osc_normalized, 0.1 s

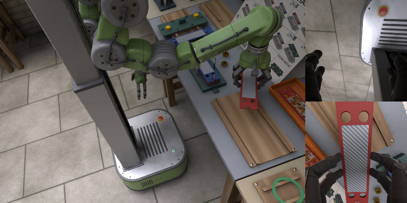R 435 -287 915, 0 -1 -100, -85 52 -1, 50, tips 18 -33 146, 18 33 146, -18 33 146, -18 -33 146. L 66 215 525, -24 12 -96, -2 -99 -12, 126, tips 18 74 147, 18 -74 147, -18 -74 147, -18 74 147. Base. Camera 21 -769 1601, 7 62 -78, 94 -30 -15

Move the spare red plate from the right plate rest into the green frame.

[-0.018, 0.173, -0.006, -0.003, 0.001, 0.101, 0.44, 0.000, 0.000, 0.000, 0.000, 0.000, 0.000, 0.000, 0.000, 0.000, 0.000, 0.000, 0.000, 0.000, 0.000, 0.000, 0.000, 0.000, 0.000, -1.00, 0.000, 0.000, 0.000, 0.000, 0.000, 0.000, 0.000, 0.000, 0.000, 0.000, 0.000, 0.000, 0.000, 0.000, 0.000]
